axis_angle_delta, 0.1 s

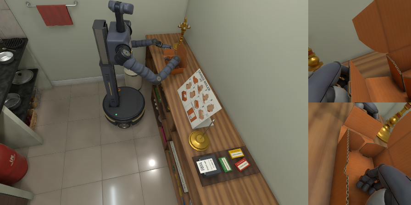R 552 58 17, 0 0 -100, 27 96 0, 44, tips 14 18 124, 21 77 125, 4 77 125, -13 77 122, -27 80 109. L 545 284 27, 44 -27 -86, -89 -21 -39, 45, tips 15 -17 124, 21 -77 126, 4 -77 125, -12 -78 122, -28 -80 109. Base. Camera 189 -1263 1186, 9 59 -80, 100 -6 7

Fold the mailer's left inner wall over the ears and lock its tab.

right position: 0.0 -0.3 -1.2; rotation: 0.60 0.80 -0.07 0.3; gripper: 4.6; thumb: 0.2 -0.2 0.1; index: 0.1 0.0 0.1; middle: 0.0 -0.1 0.0; ring: 0.0 0.0 0.0; little: 0.0 0.0 0.0
left position: 0.3 -1.1 1.5; rotation: 0.49 -0.87 0.07 7.6; gripper: 4.5; thumb: 0.0 0.1 0.0; index: 0.0 0.0 0.0; middle: 0.0 0.0 0.0; ring: 0.0 0.1 0.0; little: 0.0 0.0 0.0
